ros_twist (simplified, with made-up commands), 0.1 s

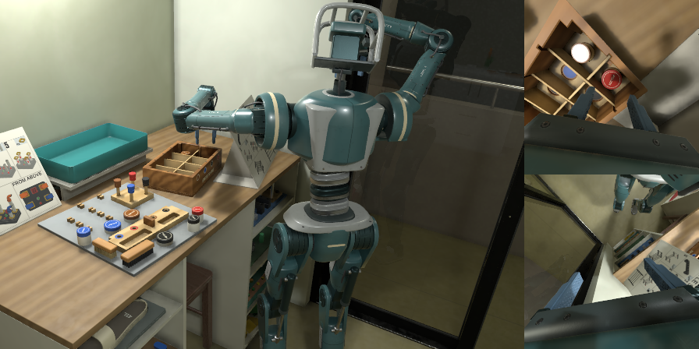R 330 -173 471, 0 0 -100, -33 94 0, 110. L 539 340 128, 0 0 -100, 3 -100 0, 59. Base. Camera -1299 623 869, 87 -26 -43, -25 -97 7

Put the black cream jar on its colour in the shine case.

right_twist: {linear: {x: 0.000, y: 0.000, z: 0.000}, angular: {x: 0.00, y: 0.00, z: 0.00}}
right_gripper: {position: 0.110}
left_twist: {linear: {x: 0.005, y: 0.003, z: 0.034}, angular: {x: 0.00, y: 0.00, z: 0.00}}
left_gripper: {position: 0.059}
cmd_vel: {linear: {x: 0.000, y: 0.000}, angular: {z: 0.00}}
